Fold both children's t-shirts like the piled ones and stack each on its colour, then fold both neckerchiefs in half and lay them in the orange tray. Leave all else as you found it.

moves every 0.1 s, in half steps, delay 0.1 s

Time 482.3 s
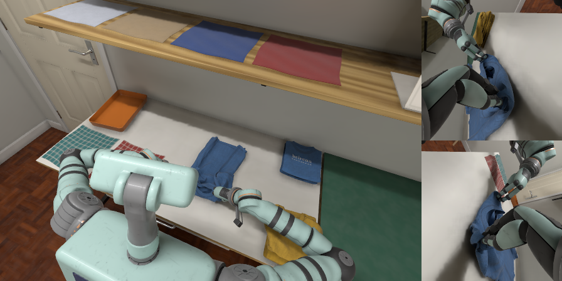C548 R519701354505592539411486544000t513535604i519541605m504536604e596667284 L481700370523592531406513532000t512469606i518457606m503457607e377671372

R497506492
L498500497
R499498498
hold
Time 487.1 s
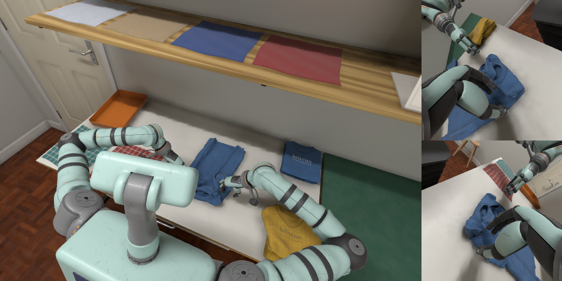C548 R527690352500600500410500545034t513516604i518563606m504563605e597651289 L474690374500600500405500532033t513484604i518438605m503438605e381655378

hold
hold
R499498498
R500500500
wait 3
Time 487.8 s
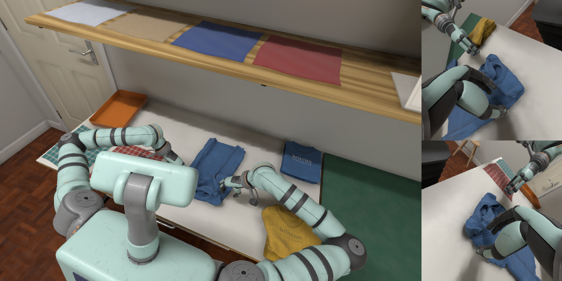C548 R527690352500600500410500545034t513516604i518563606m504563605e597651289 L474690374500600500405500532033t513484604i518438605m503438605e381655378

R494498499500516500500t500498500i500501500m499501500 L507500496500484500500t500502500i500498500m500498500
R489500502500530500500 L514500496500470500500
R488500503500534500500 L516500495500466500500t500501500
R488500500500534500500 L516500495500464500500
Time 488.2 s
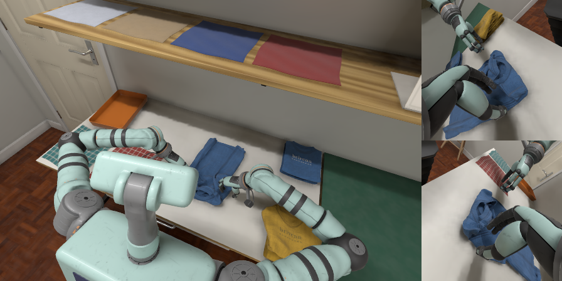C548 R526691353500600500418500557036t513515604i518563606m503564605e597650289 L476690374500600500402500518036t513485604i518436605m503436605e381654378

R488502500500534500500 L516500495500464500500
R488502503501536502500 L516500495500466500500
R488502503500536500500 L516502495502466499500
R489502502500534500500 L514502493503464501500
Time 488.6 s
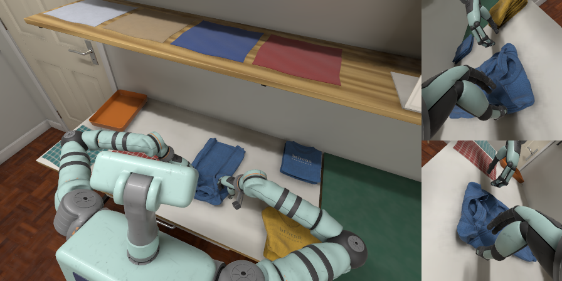C548 R523692354500600500439500579037t513515604i518564606m503564605e596649291 L480691373500600500401500487037t513485604i518436605m503436605e384653379

R489502502500534500500 L514502493501466502500
R488500503500534500500 L516500495500466500500
R487500502500536500500 L516500495499464498500
R488500503500536500500 L514500496500464500500
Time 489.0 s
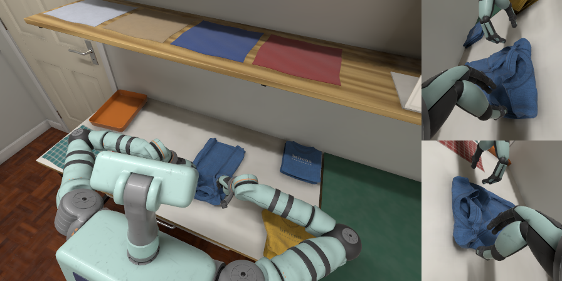C548 R521693355500600500459500591037t513515604i518564606m503564605e595649294 L483692372499600500407499464037t513485604i518436605m503436605e389653381

R488502503500534500500 L516500495502466499500
R488502503500534500500 L516500495502466499500
R487502502500536500500 L514500493500464500500
R488500500502532499500 L514500493500468500500
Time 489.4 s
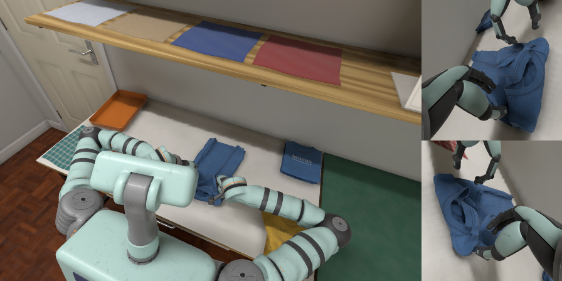C548 R519694356500600499485501599037t513515604i518564606m503564605e591649302 L487693372500600500420500441037t513485604i518436605m503436605e397653384

R493498500502520499500 L509498496500480500500
hold
hold
hold
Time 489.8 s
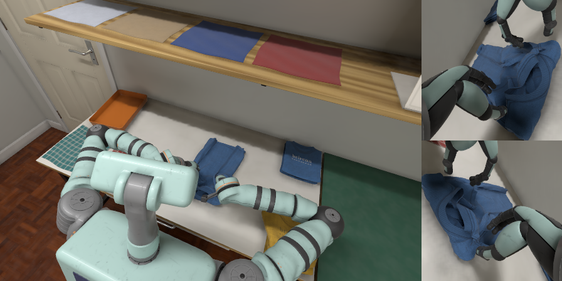C548 R518694356501600500498500600037t513515604i518564606m503564605e588649307 L488693371500600500428500431037t513485604i518436605m503436605e403651386

hold
R502510499 L497510495
R503522501 L496522493
R503528501 L498526494
R503528501 L498526494
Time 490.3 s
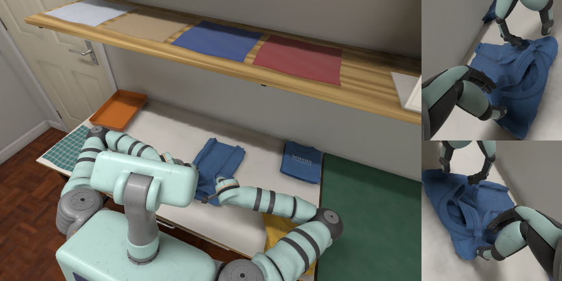C548 R518698356500600500498500600037t513515604i518564606m503564605e589651307 L488696371500600500427500431037t513485604i518436605m503436605e403653385

R504526499 L497526492
R503524498 L497524492
R502514499 L497512495
hold
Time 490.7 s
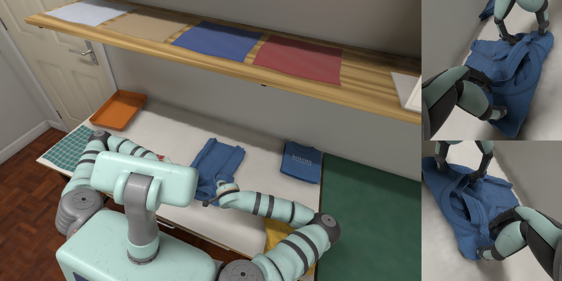C548 R519704357500600500498500600037t513515604i518564606m503564605e589656305 L488702369500600500427500431037t513485604i518436605m503436605e403658385

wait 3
Rt500503500i500496500m500498500 Lt500497500i500502500m500502500
Rt500505500i500494500m500495500 Lt500495500i500504500m500504500
Rt500505500i500494500 Lm500504500
Rt500505500i500494500m500495500 Lt500496500i500504500m500504500
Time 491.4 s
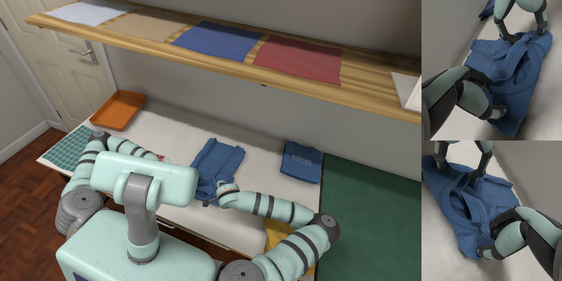C548 R519704357500600500497500600032t513517604i518560606m503562605e589656305 L487703369500600500427500431033t513483604i518438605m503438605e402659385

Rt500504500i500494500m500495500 Lt500496500i500504500m500504500
Rt500504500i500494500m500495500 Lm500504500
Rt500504500i500494500m500495500 Lt500496500i500504500m500504500
Rt500504500i500494500m500495500 Lt500496500i500504500m500504500
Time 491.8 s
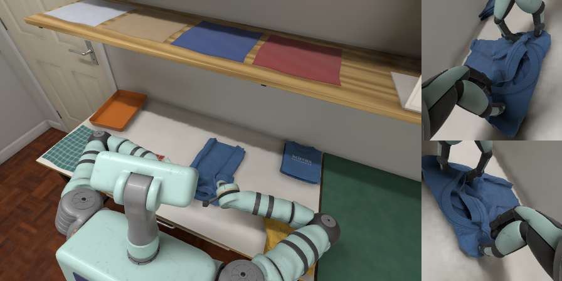C548 R519704357500600500497500600020t513522605i518553606m503556605e589656305 L487703369500600500427500431023t513478604i518442605m503443605e402659385

Rt500504500i500493500m500495500 Li500504500m500504500
Rt499505500i500493500m500495500 Lt500496500i500504500m500504500
Rt499505500i500493499m500495500 Lt500496500i500504500m500504500
Rt500505500i500493498m500495500 Lt500496500i500504500m500504500
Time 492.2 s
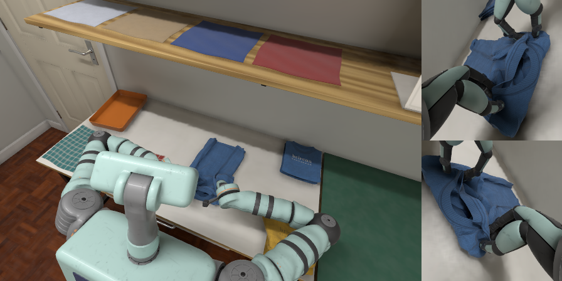C548 R519704357500600500497500600009t513526605i518546606m503550605e589656305 L487703369500600500427500431014t513474604i517447605m503448605e402659385

Rt500506500i500494498m500495500 Lt500496500i500504500m500505500
Rt500506500m500495500 Lt500496500i500504500m500505500
Rt500507500m500494500 Lt500496500i500504500m500505500
Rt500503499m501494500 Lt500496500i500504500m500505500
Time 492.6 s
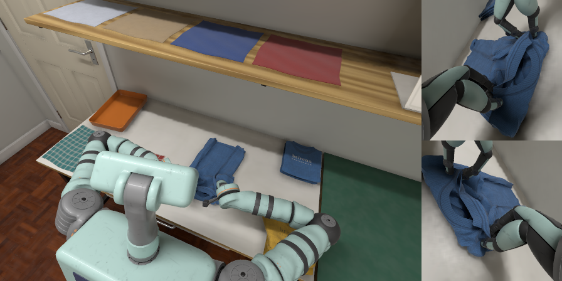C548 R519704357500600500497500600001t512530606i518542606m503544606e589656305 L487703369500600500427500431003t513469604i517452605m503454605e402659385

Rt501514496i498492497m501496498 Lt500496500i500505500m500505500
Rt503530487i497482491m501491494 Lt500495500i500505500m500505500
Rt506542476i496474485m501487491 Lt500494500i500506499m500505500
Rt507544472i496472482m502485490 Lt500493499i500507498
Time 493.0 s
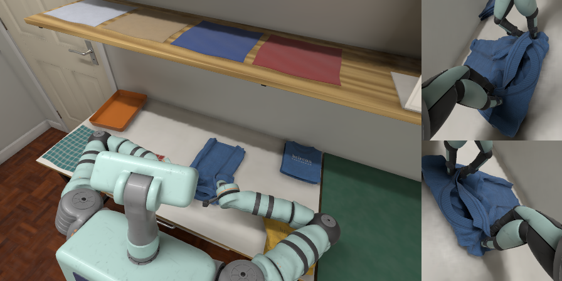C548 R519704357500600500497500600000t512530606i518542605m503542606e589656305 L487703369500600500427500431000t513468605i518455606m503458606e402659385

Rm502487492 Lt501480493i499513495m501507496
Lt504465482i497522488m502513492
Lt506455472i495529482m502517489
Lm502516490
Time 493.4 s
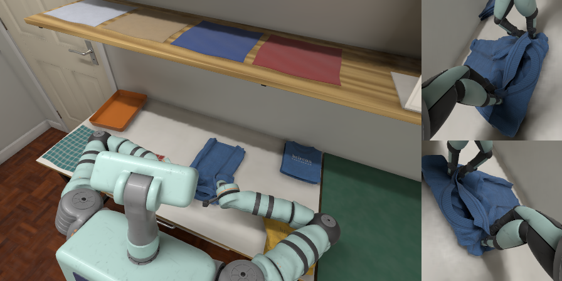C548 R519704357500600500497500600000t513531606i518542605m503539605e589656305 L487703369500600500427500431000t513466606i519456606m503461606e402659385

hold
hold
Lm502512492
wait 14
R498490497 L501490497
R497482495 L499484496
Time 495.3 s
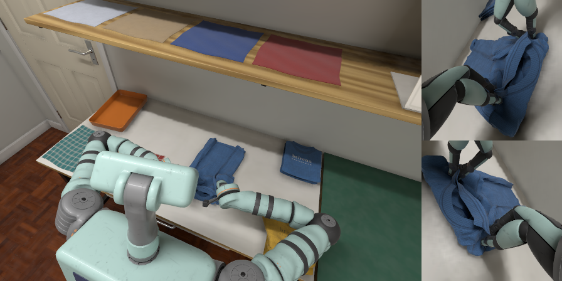C548 R519703357500600500497500600000t513532606i518542605m503539605e589656305 L487702369500600500427500431000t513465606i519456606m503464605e403658385

R497478495 L498480497
R499478496 L498480497
R499480496 L499480496
R498480497 L499482496
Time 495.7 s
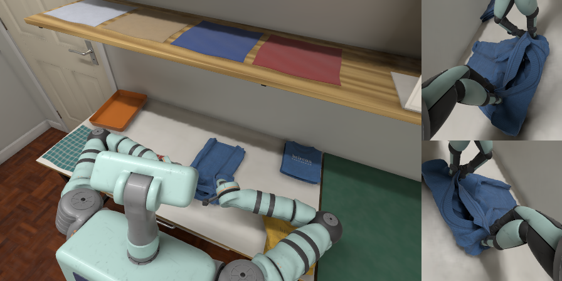C548 R519700356501600500498500600000t513532606i518542605m503539605e589654305 L487699369500600500427500431000t513465606i519456606m503464605e403656385

R498486497 L498488497
L499494498
hold
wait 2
B494500500
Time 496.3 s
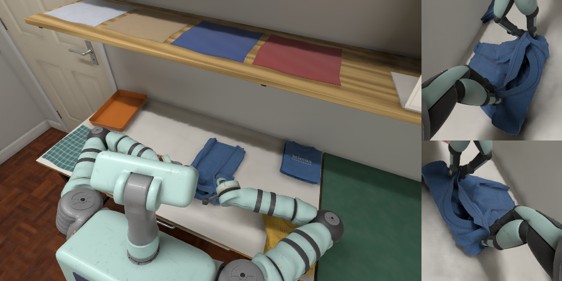C548 R519698356500600500498500600000t513532606i518542606m503539605e589652306 L487697369500600500427500431000t513465606i519456606m503464605e403654385

B480500500
B465500500
B458500500
B459500500
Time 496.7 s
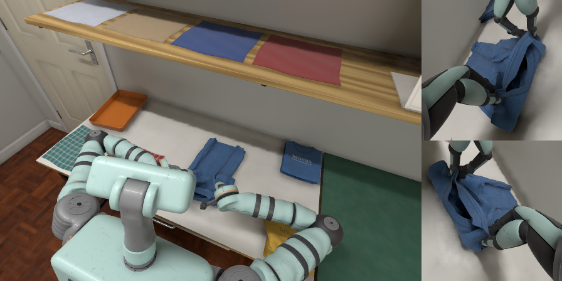C548 R516699349500600499497501600000t513532606i518542606m503539605e586652298 L485698362499600499427499431000t513465606i519456606m503464605e400654378

B468500500
B484500500
hold
hold
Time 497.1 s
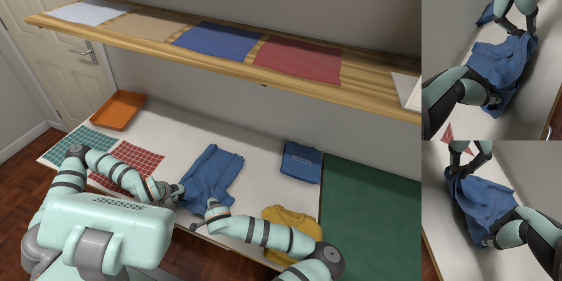C548 R510697334501600501497499600000t513532606i518542606m503539605e581652285 L478696347500600501427500431000t513465606i519456606m503464605e394655365

hold
hold
hold
hold
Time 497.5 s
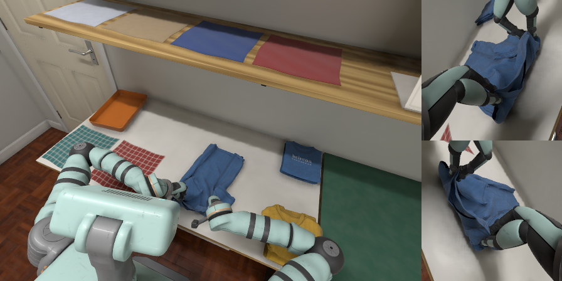C548 R511698336500600500498500600000t513532606i518542606m503539605e581652286 L479697349500600500427500431000t513465606i519456606m503464605e395654365

hold
hold
hold
hold
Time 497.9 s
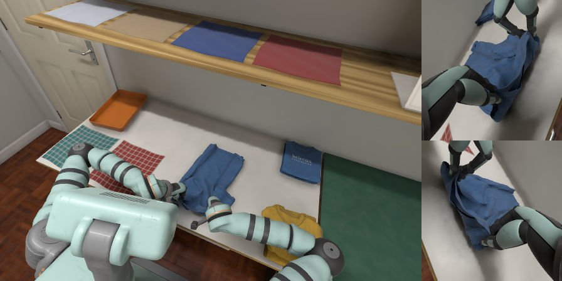C548 R510698336500600500498500600000t513532606i518542606m503539605e581652286 L479697349500600500427500431000t513465606i519456606m503464605e395654365

R499496498 L499496498
R501498504 L502498503 B497500500
R505498511 L505498511 B493500500
R506496513 L504496514 B491500499
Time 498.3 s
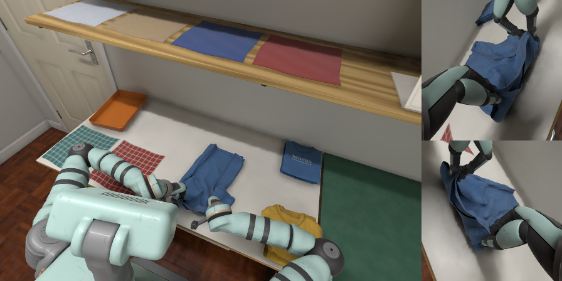C548 R510698336500600500497500600000t513532606i518542606m503539605e581652285 L479697349500600500427500431000t513465606i519456606m503464605e394654365

R506494517 L505494516 B489500499
R507496522 L508496519 B487501499
R508498519 L509498521 B488501499
R506498517 L506498517 B490500500
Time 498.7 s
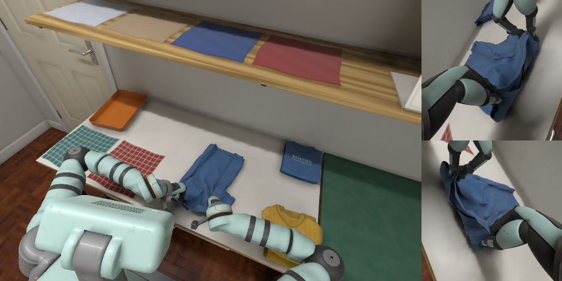C548 R510698336500600500498500600000t513532606i518542606m503539605e578652279 L479697349499600500427500431000t513465606i519456606m503464605e392655359

R504498514 L506498513 B492500500
R504498507 L504498507 B495500500
R501496502
hold
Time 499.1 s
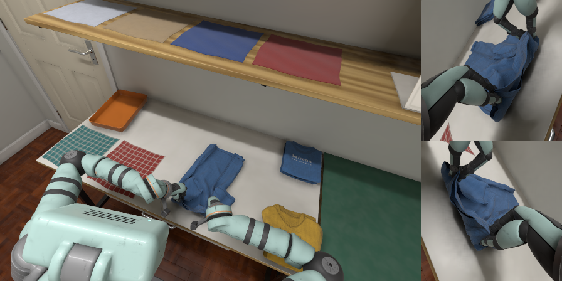C548 R510698335500600500498500600000t513532606i518542606m503539605e577652277 L479697349500600500427500431000t513465606i519456606m503464605e391655357

hold
hold
hold
R495502489 L495502489
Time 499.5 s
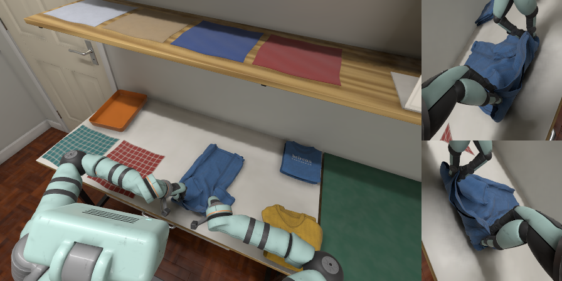C548 R510698336500600500498500600000t513532606i518542606m503539605e577652277 L479697349500600500427500431000t513465606i519456606m503464605e391655357

R492508481 L492508481
R491508479 L491510479
R491508479 L491510479
R491508479 L491510479
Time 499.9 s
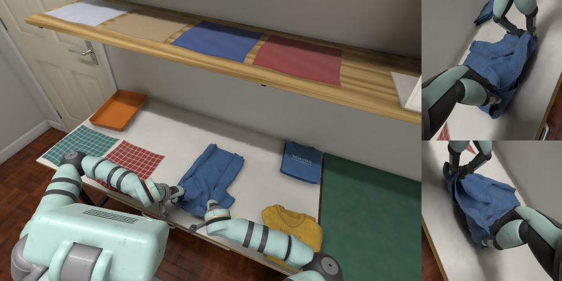C548 R509700333500600500498500600000t513532606i518542606m503539605e577654277 L478699346500600500427500431000t513465606i519456606m503464605e391656357

R491510479 L491510479
R494510483 L491510482
R497510488 L493512486
R495510489 L495514489
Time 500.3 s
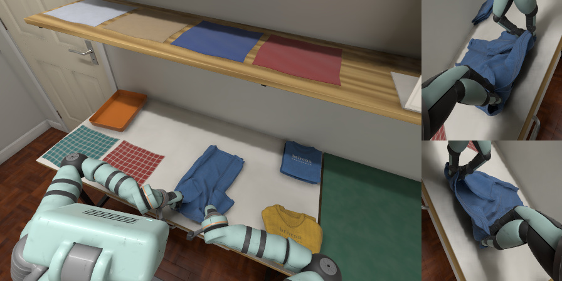C548 R508703329500600500498500600000t513532606i518542606m503539605e577655277 L476702342500600500427500431000t513465606i519456606m503464605e390658357

R495512489 L495514489
R497512488 L494514487
R498510489 L494512487
R496504493
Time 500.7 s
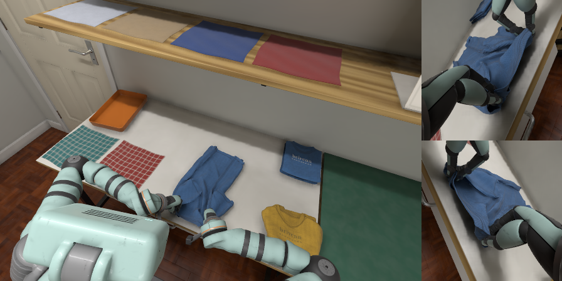C548 R507706327500600500498500600000t513532606i518542606m503539605e577658276 L475706340500600500427500431000t513465606i519456606m503464605e390661356

R498500497 L498500497
R499498498
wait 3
Rt505539477i496475486m501491494 Lt505462477i496527485m501509493
Rt502520490i498492495m500503498 Lt502482491i498510495m500495499
Rt500495498i499511500m500512500 Lt500508499i499490500m500478503
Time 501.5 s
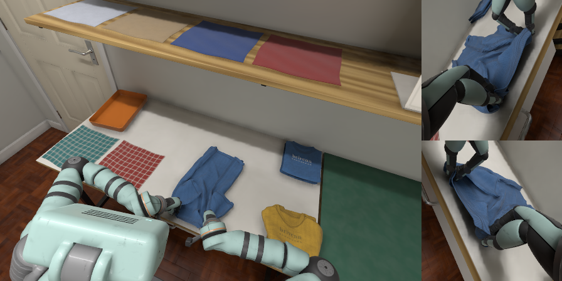C548 R507707326500600500498500600000t513532606i518542606m503539605e577659276 L474707339500600500427500431000t513465606i519456606m503464605e390662356

Rt500485499i500518500m500517501 Lt499518499i499484499m500477501
Rt500481500i501519499m500519501 Lt499522499i499483498m500480500
Rt500487501i500512500m500513501 Lt499515500i500489499m501486498
Rt500496500i500504500m500506500 Lt500505500i500496500m500494500
